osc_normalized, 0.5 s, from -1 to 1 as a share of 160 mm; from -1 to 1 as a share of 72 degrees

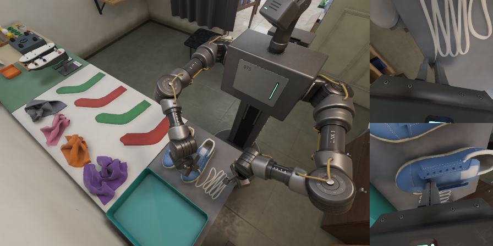R 527 -39 77, -30 12 -95, -95 -7 29, 1. L 431 153 12, 0 0 -100, -58 -82 0, 17. Base. Camera 767 147 920, -41 -39 -83, -65 76 -4

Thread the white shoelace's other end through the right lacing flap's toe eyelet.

[0.002, -0.102, 0.087, 0.009, -0.008, 0.000, 0.99, 0.121, -0.013, -0.002, 0.000, 0.000, 0.000, 0.69, 0.000, 0.000, 0.000]
